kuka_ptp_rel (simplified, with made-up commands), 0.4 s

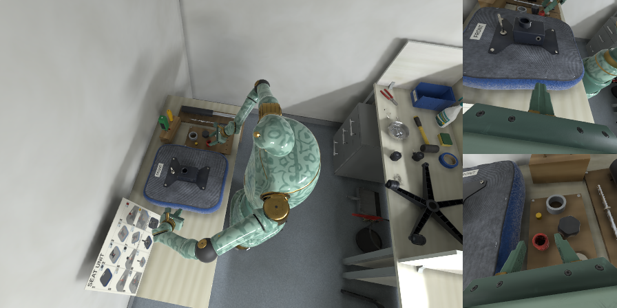R joints 0 70 -50 121 0 -52 -80, 355 -341 71, 69 1 -73, 2 -100 0, 58. L joints 85 33 -121 62 -42 73 -134, 491 160 150, -24 -70 -67, -95 33 0, 0. Torso joints 394. Base. Camera 263 524 1517, -3 -47 -88, -100 -2 4

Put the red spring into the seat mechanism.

R: PTP_REL {A1 1.97, A2 -4.55, A3 -1.17, A4 -6.15, A5 -1.11, A6 2.99, A7 -2.62}
L: PTP_REL {A1 0.02, A2 0.06, A3 0.00, A4 0.09, A5 0.00, A6 -0.05, A7 0.02}
